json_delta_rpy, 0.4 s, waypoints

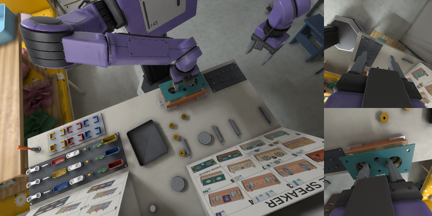R 376 -90 93, -7 1 -100, -22 -98 0, 54. L 466 198 141, 0 0 -100, 100 5 0, 63. Base. Camera 643 -291 685, -36 11 -93, 54 83 -11

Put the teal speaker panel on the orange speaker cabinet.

{"right": {"position": {"x": 0.7, "y": -0.4, "z": -9.7}, "rotation": {"roll": 0.4, "pitch": -0.1, "yaw": 0.0}, "grip": 0.42}, "left": {"position": {"x": 0.0, "y": 0.1, "z": 0.0}}}
